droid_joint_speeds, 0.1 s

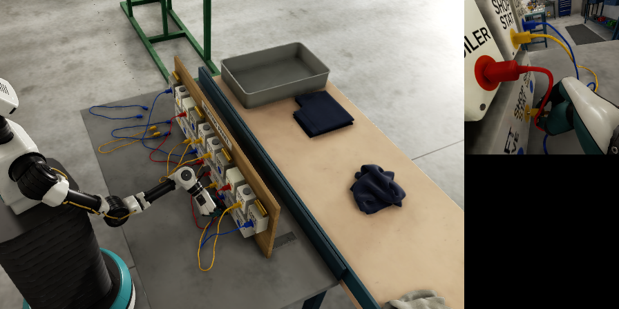R joints 33 13 65 -43 -80 134, 577 -496 69, 61 -37 -70, -52 -85 0, 2, tips 11 34 124, 18 58 126, 6 45 62, -10 42 56, -22 41 51. Torso joints 369. Base. Camera -136 -1261 1506, 48 50 -72, 75 -66 4

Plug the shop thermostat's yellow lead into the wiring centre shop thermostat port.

[0.02, -0.01, -0.05, -0.01, 0.02, 0.02, 1.00, 0.000, 0.000, 0.000, 0.000, 0.000, 0.000, 0.000, 0.000, 0.000, 0.000, 0.000, 0.000, 0.000, 0.000, 0.000, 0.000, 0.000, 0.000, 0.00]
